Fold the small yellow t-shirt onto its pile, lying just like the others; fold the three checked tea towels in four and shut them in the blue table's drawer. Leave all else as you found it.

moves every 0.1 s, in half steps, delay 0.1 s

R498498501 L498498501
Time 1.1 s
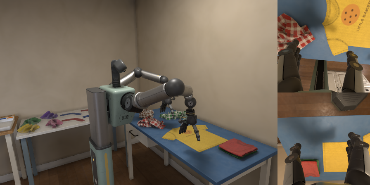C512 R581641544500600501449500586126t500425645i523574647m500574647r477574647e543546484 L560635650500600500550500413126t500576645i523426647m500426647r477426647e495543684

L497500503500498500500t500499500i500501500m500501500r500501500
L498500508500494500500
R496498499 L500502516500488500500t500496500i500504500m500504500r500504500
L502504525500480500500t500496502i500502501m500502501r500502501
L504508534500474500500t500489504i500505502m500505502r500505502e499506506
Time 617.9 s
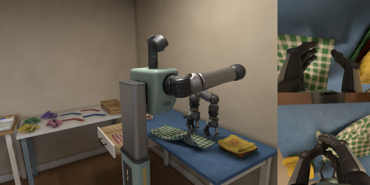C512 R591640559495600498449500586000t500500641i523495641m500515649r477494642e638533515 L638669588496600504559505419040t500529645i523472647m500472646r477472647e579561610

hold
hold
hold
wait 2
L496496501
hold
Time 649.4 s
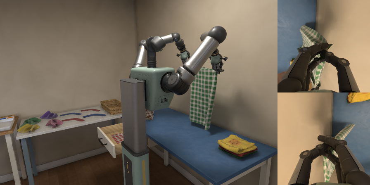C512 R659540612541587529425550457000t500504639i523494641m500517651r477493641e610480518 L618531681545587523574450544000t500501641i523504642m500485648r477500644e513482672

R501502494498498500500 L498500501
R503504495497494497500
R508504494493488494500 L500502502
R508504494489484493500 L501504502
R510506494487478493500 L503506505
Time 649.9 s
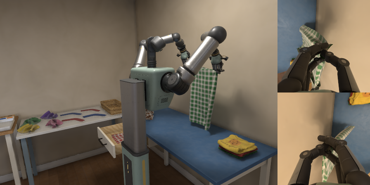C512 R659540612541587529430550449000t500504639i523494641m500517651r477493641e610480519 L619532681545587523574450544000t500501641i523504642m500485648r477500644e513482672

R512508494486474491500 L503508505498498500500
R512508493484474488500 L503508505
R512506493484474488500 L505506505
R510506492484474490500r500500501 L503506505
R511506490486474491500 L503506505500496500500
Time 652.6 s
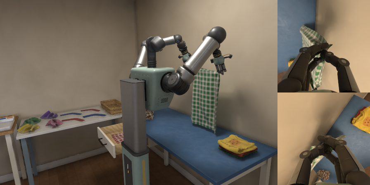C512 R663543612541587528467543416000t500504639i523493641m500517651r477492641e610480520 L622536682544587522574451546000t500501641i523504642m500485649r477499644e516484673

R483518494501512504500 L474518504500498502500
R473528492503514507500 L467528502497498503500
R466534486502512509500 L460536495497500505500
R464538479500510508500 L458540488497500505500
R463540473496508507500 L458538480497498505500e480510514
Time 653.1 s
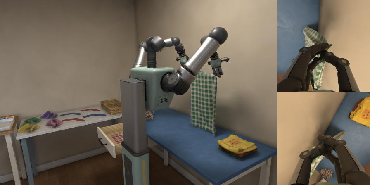C512 R655550611538589527457543420000t500504639i523493641m500517650r477492641e612482518 L614544680542589521575454546000t500501641i523504642m500485649r477499644e511487677

R460542468496504507500 L456538475496498507500e481508512
R458540468496502507500 L455536475496500507500e482510514
R458540468494500507500 L455536475496500507500e482512516
R458542470494500507500 L452538476496500507500e482512516
R457542472494500507500 L454538477494500507500
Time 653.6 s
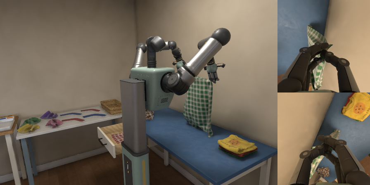C512 R644560604533592523454537420000t500504639i523493641m500517650r477492641e614484513 L603554674537591518578459548000t500501641i523504642m500485649r477499644e505489681

R460542470494502507500 L456538477494498507500
R462542470494502507500 L456540475496500509500
R464542471494500509500 L458540476496500509500
R464544471494500509500e509510498 L458540476493500511500
R463544473494500509500e508510500 L458542478493500511500
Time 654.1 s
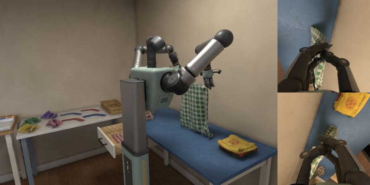C512 R634571598526595519451530418000t500504639i523493641m500517650r477492641e617486511 L593565667530594513581467549000t500501641i523504642m500485649r477500644e502493685

R463542475494500509500e510512500 L458540478494500509500
R463544475493500511500 L458542478494498509500
R463544473493502511500 L458542478495500511500t500485491
R463546473494502509500 L458542478495500511500e500510508
R463546473494500509500 L460542476493500511500e498510508
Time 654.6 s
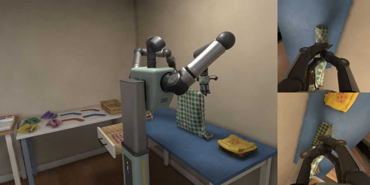C512 R624582592518597515449522417000t500504639i523493641m500517650r477492641e620489510 L582576661522597509583477550000t500501641i523504642m500485649r477500644e500496687

R463544473494500509500 L460542476494500509500
R463544473494500509500 L458544476494500509500i500501500
R463544475493500511500 L458542478493500511500
R463546475493500511500 L460544478493500511500
R463544475491500510500 L462542477495500511500
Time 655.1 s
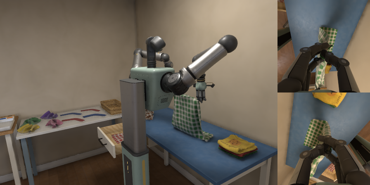C512 R613595586508599509448512416000t500504639i523493641m500517650r477492641e624494511 L571589655513599503585488551000t500501641i523504642m500485649r477500644e500500690

R463544473491500510500e513516515 L460542476493500513500
R463544473493500511500e513518513 L460542476493500513500
R463546475493500513500e515522514 L458544476493500513500
R463546475493500513500 L458544476493500511500t500485491
R463546475493500511500 L460544478493500511500
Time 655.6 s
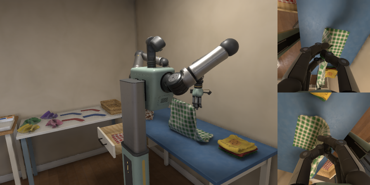C512 R604605580499600504448502415000t500504639i523493641m500517650r477492641e627499515 L562599649503600497586499551000t500501641i523504642m500485649r477500644e502505693

R463544475493500511500 L462544479493500513500e515516508
R463546473491500512500 L460544476493500513500e517516506
R463546473491500512500 L460544476493500513500m500522492e517520508
R463544475493500511500 L460544476493500511500e519522507
R466540478494500509500 L464538479493502511500e519524508
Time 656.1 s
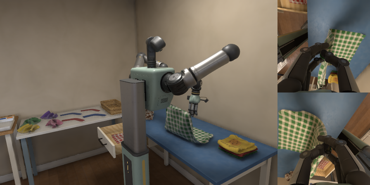C512 R593618574488599497448491415000t500504639i523493641m500517650r477492641e631507519 L551612643492599490585512551000t500501642i523504642m500485649r477500644e506510695

R470536479494500509500 L469532482496502509500m500522491r500506497e515532514
R479526485496500507500 L478524489496500507500t500484490e512532511
R486516489 L485516492e506526510
R494508492 L491506494
R497504493498500500500
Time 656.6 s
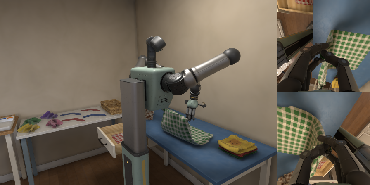C512 R590623572483598495449487415000t500504639i523493641m500517650r477492641e633511521 L548617641487598488585517550000t500501642i523504642m500485649r477501643e508516697

hold
hold
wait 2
R499500496
hold
R497502495 L497502493500502502500e508532510
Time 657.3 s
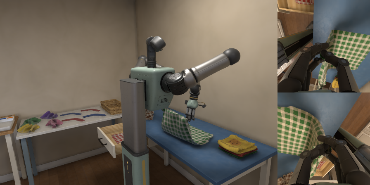C512 R590623572483598494449486415000t500504639i523493641m500517650r477492641e633511522 L548617640487598488585517550000t500501642i523504642m500485649r477501643e509516697

R496506493498504500500 L496506489e508584527
R494510492 L493508494e501618531
R488518491498508501500 L491506504500498500500e491602522
R481528485498512501500 Le494552509
R481526483496512499500 L496498501
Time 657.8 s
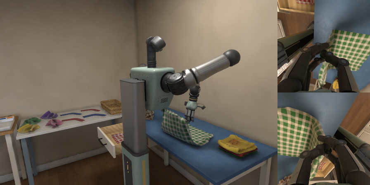C512 R587627570482598494444485419000t500504639i523493641m500517650r477492641e635514523 L547619640487598487585518550000t500501642i523504642m500485649r477501643e508538702

R489514487
hold
R499502494500500500500
hold
hold
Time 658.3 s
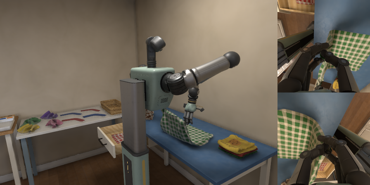C512 R586629569482598494441484420000t500504639i523493641m500517650r477492641e635516524 L546619640487598487585518550000t500501642i523504642m500485649r477501644e508538702

L498498500
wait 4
R501500496
hold
hold
hold
R499504494498502500500 L498504500
R499508494498504500500 L498512500e502494499
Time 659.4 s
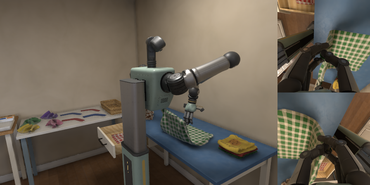C512 R586629569482598494441484421000t500504639i523493641m500517650r477492641e635516524 L546619640487598487585518550000t500501642i523504642m500485649r477501644e508538702

R501516494498506501500 L500524500500500502500e509490496
R503522497496510501500 L503536503e511492496
R507530497496512501500 L505544503499500504500e520496494
R510534500496514499500 L507548506e519498496
R514538503499510496500 L510546509503498497500e518498494
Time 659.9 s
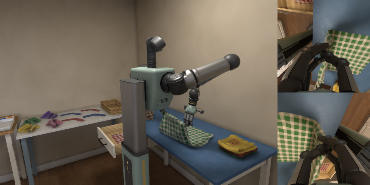C512 R587634570481598493435482426000t500504639i523493641m500517650r477492641e637521526 L547628640484598487585521549000t500501642i523504642m500485649r477501643e512537701

R518542504502506490500 L514542509506498491500e513508497
R522542509505502487500e508538510 L520540513507500487500e512512503
R528540513508500485500e512548501 L525538516509500486500
R534534514510500484500 L530532519510498484500
R538528515510500484500 L534528520510498484500
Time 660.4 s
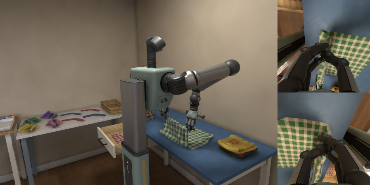C512 R593645573489599498431491429000t500504639i523493641m500517650r477492641e639531528 L553639644493599492586510550000t500501642i523504642m500485649r477501643e515540701

R537524517508500481500e506528501 L535524525510498482500
R537522519508502481500e507540497 L539522526510500482500
R537522519508502483500 L539524526510498484500
R539522517508500483500 L539524526510498484500e502522500
R540522515508500485500 L541524526509500486500e500524500
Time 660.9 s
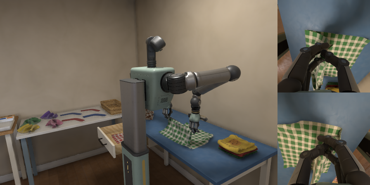C512 R603651580504600506430507429000t500505639i523493641m500517650r477492641e640538529 L564646650507600500586493551000t500501642i523504642m500485649r477501643e516545701

R538520515507500487500 L539522528509500488500
R537520517507500487500 L539520526507498487500
R536522515507500487500 L539522526507498487500
R532518514505500489500t500511493e501526494 L535520525507498489500
R528514511504500491500e505532489 L530516521506500491500
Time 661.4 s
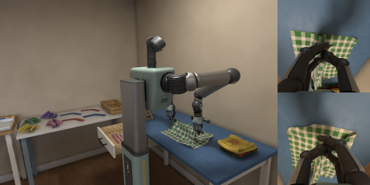C512 R613657585515598513431520430000t500505639i523493641m500517650r477492641e640543529 L575653657518598507584481551000t500501642i523504642m500485649r477501644e517550701

R521510507504500493500e503526488 L523510516506500493500
R514506501 L514506509503500495500
hold
R503500497 L501498504
hold
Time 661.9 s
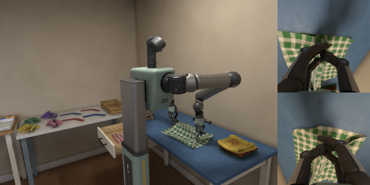C512 R617659588518597515432523431000t500505639i523493641m500517650r477492641e640546528 L579655659522597509584477550000t500501642i523504642m500485649r477501644e518551700

L499496504502498499500
hold
L500498502
L500498502
hold
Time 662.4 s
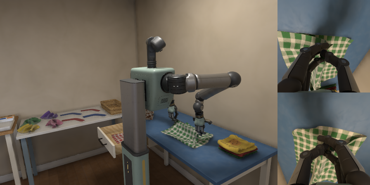C512 R617659588518597515432524431000t500505639i523493641m500517650r477492641e640546528 L579655659522597510583476550000t500501642i523504642m500485649r477501644e518551700

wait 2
R505502495500500498500 L503500503
R511504496501502496500 L511502507501500496500
R521508499501504494500 L520508511503500495500
R530512503503504495500 L529512515504498493500
R538516505506506493500 L537516517506498491500
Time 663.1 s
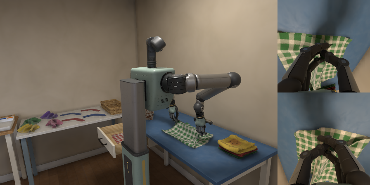C512 R621661589521596517431527433000t500505639i523493641m500517650r477492641e641547527 L583657661525596511582473550000t500501642i523504642m500485649r477501644e519553700

R542518506506508491500 L542520520506498491500
R543518508506508491500 L542520522506498491500e518510494
R543518510506506491500e501526486 L541520526507500489500e516508492
R542518512506504491500e500532484 L541518528506500491500
R540518513504502493500e498530491 L540520530506498493500
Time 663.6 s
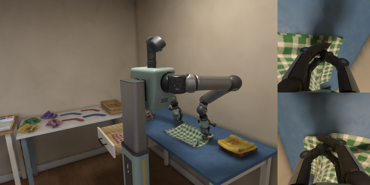C512 R632665593529593521429536439000t500505639i523493641m500517651r477492641e641553524 L595663666532594515580465548000t500501642i523504642m500485649r477500644e524556698

R541516516502502492500 L540520530504498493500
R541516516502500492500 L540520530504500493500
R536514515503500495500 L536516529504500493500
R531512509501500494500 L531514526506498493500
R523508505501500496500 L522508520
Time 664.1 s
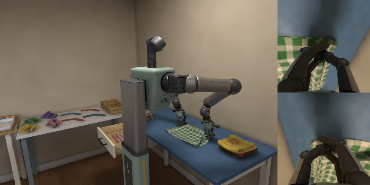C512 R642669599534591524431541441000t500505639i523493641m500517651r477492641e640557525 L605669672537591518578460548000t500501642i523504642m500485649r477500644e527560696

R516504500 L513502513503498497500
R509500496500500498500 L506498510
R503500495 L500498508
hold
hold
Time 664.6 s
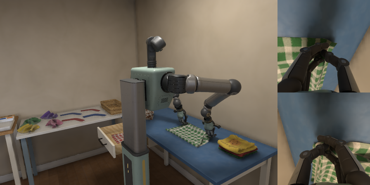C512 R643670600534591525431542441000t500505639i523493641m500517651r477492641e640557526 L607670673537591518577458548000t500501642i523504642m500485649r477500644e528561696

hold
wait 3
R504502493498504501500 L500500508500500500500
R506506493499508504500 L500504508500500502500
R510512494500512510500 L502508509498500508500
R512516493499516514500 L504512509496498509500
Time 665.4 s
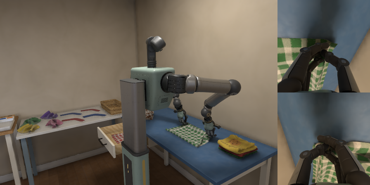C512 R644671600532592523427539444000t500505639i523493641m500517651r477492641e640558526 L607671673535592517579461548000t500501642i523504642m500485649r477500644e529561695

R510512492498516510500 L504510509496498507500
R506508493499510506500 L500506510499500506500
L498500510500500502500
hold
L499496506
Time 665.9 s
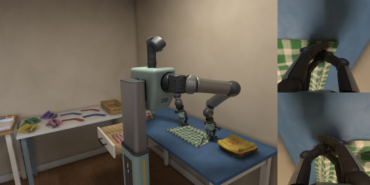C512 R645673600528594521420534450000t500505639i523493641m500517651r477492641e640560526 L608673674531594514581466549000t500501642i523504642m500485649r477500644e531562694

hold
hold
R506500493t500505497i500504502m500479491r500504501 L502496509t500490494i500497501m500518493r500502499
R508500494t500496502i500509504m500484494r500509504 L504496511t500500499i500492504m500512496r500496502
R510500494t500485505i500515505m500492496r500516505 L504496511t500511503i500485505m500504498r500489503
R510500494t500487506i500510504m500489496r500512505 L504496509t500509503i500490504m500507497r500493502
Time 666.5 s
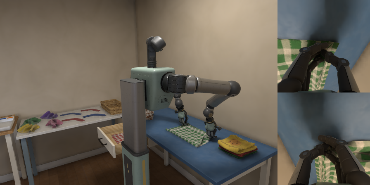C512 R646673600528594521420534450000t500503640i523498643m500516651r477497643e640560526 L608673674531594514580466549000t500503642i523500644m500486649r477496645e531562694

R507498497t500484506i500509503m500492496r500514504 L505494505t500512503i500491502m500503497r500493501
R504496501t500493503i500504501r500510503 L506494501t500508502i500497500m500502498r500498500
R504496501t500494501i500506501m500503499r500512502 L504496501t500510502i500495500m500497500r500496500
R504498501t500500499i500502500m500501500r500507501 L503498503t500503501i500498500m500498501r500499500
R504498501t500497500i500504500m500505500r500508500 L503496503t500503500i500495500m500495501r500496500
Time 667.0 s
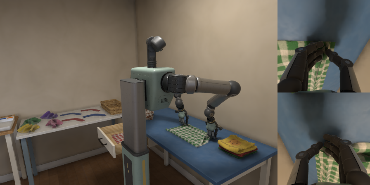C512 R648673600528594520420534450004t500488645i523510647m500509646r477513648e640560526 L609673676531594515580466549009t500516646i523489646m500489646r477488647e532561694

R504498501t500499500i500501500m500502500r500503500 L504496501t500499499i500498500m500497500r500498500
R504498501t500495500i500505500m500505500r500506499 L504496501t500502499i500495500m500495500r500495500
R504498501t500498500i500502500m500502500r500502499 L502498500t500500499i500498500m500499500r500499500
R504496501t500495500i500505500m500504500r500504499 L502498500t500504500i500496500m500496500r500496500
R504496501t500498500i500502500m500501500r500501500 L502498500t500501500i500498500m500499500r500499500
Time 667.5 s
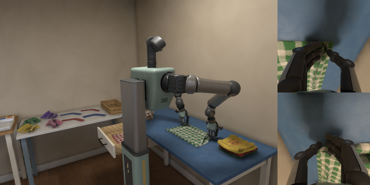C512 R649673601528594520420534450011t500485645i523513647m500514646r477519647e640560526 L611672676531594515580466549015t500517645i523484646m500485647r477484647e532561694

R504498501t500495500i500505500m500505500r500501500 L503496503t500505500i500495500m500495500r500495500
R504498499t500493500i500507500m500507500r500503500 Lt500507500i500493500m500493500r500493500
Rt500490500i500510500m500510500r500506500 L502498500t500510500i500490500m500490500r500490500
Rt500489500i500511500m500511500r500509500 Lt500510500i500491500m500490500r500491500
Rr500507500 Lt500507500
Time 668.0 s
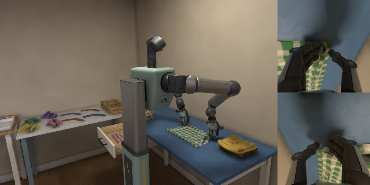C512 R650673601528594520420534450028t500476645i523523647m500522646r477523646e640559526 L612672677531594515580466549032t500525645i523476646m500476647r477476647e533561693

hold
Rr500503500 Lm500499500
R498498500
R500494500t500498500i500501500m500501500r500503501 L500492500t500501500i500499500m500499500r500499500
R504486501t500499500 L502486500
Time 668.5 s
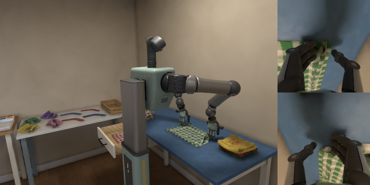C512 R651672601528594520420534450041t500470645i523529647m500529646r477529646e640559526 L612672677531594515580466549042t500531645i523471647m500471647r477471647e533561693

R506474501t500497499i500503499m500503500r500505500 L505472503t500503500i500497500m500497500r500497500
R507460504500502500500t500499500i500501500m500501500r500500499e503472505 L507460504t500501500i500499500m500499500r500499500
R504450501499508504500t500496500i500503500m500503500r500502500 L505448503501508504500t500503500i500497500m500497500r500496500
R498444500498518510500t500499500i500501500m500501500r500499500 L502444499503520513500t500501500i500499500m500499500r500499500
R491442494497524512500t500496500i500504500m500504500r500503500 L502442499505528515500t500504500i500496500m500497500r500496500e525454491
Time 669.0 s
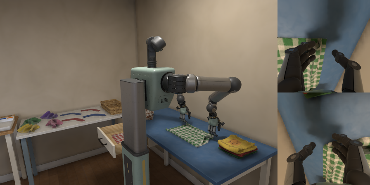C512 R652662602526595518416531455047t500467645i523531647m500531646r477532647e640553526 L613661678528595514585469543047t500533645i523469647m500468647r477468647e533554694

R486442491497526514500t500499500i500501500m500501500r500501500 L503442497505530515500t500501500i500499500m500499500r500499500
R480448487497524512500t500497500i500503500m500503500r500503500 L500446498503528515500t500504500i500497500m500497500r500497500
R477456486498520510500t500499500i500501500m500501500r500501500 L501454496503524515500t500501500i500499500m500499500r500499500
R478468489498514508500t500497500i500502500m500503500r500502500 L499468498504518511500t500503500i500497500m500497500r500497500
R483478492499510506500i500502500m500502500 L499478498503512507500i500498500m500498500r500498500
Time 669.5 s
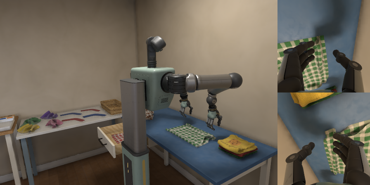C512 R647649599519598511406522472052t500465645i523534646m500534646r477534647e641547525 L614649678519598511596479520052t500535645i523466646m500466647r477466647e538544692

R489490493 L499490498
Rr500501500 L500494498500502500500
hold
L498498500
R498498500
hold
